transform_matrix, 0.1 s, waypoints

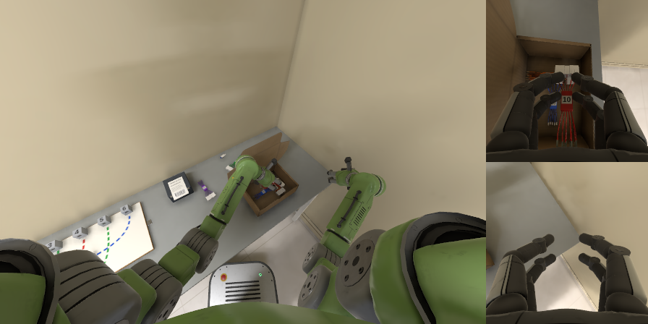R 508 -500 151, 63 -20 -75, -5 -97 22, 37, tips 18 -27 146, 18 27 147, -18 27 147, -18 -27 146. L 498 -182 133, 19 -57 -80, -86 -49 14, 9, tips 18 13 144, 18 -12 144, -18 -16 146, -18 17 146. Base. Head -3 53. Camera 107 -7 830, 60 -3 -80, -6 -100 0
right matrix: 0.773 -0.050 0.633 0.508 0.103 -0.974 -0.204 -0.500 0.626 0.223 -0.747 0.151; gripper: 0.037; thumb: 0.018 -0.027 0.146; index: 0.018 0.027 0.147; middle: -0.018 0.027 0.147; ring: -0.018 -0.027 0.146
left matrix: 0.468 -0.863 0.190 0.498 -0.666 -0.486 -0.566 -0.182 0.581 0.139 -0.802 0.133; gripper: 0.009; thumb: 0.018 0.013 0.144; index: 0.018 -0.012 0.144; middle: -0.018 -0.016 0.146; ring: -0.018 0.017 0.146
base: 0.000 0.000 0.000
head: -0.060 0.929

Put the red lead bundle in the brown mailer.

right matrix: 0.773 -0.050 0.632 0.508 0.103 -0.974 -0.204 -0.500 0.626 0.223 -0.747 0.151; index: 0.018 0.027 0.146; middle: -0.018 0.027 0.146
left matrix: 0.468 -0.862 0.194 0.498 -0.666 -0.488 -0.564 -0.181 0.581 0.135 -0.802 0.133; gripper: 0.000; thumb: 0.018 -0.004 0.136; index: 0.018 0.012 0.132; middle: -0.018 0.013 0.131; ring: -0.018 -0.013 0.131
base: 0.000 0.000 -0.001
head: -0.065 0.930
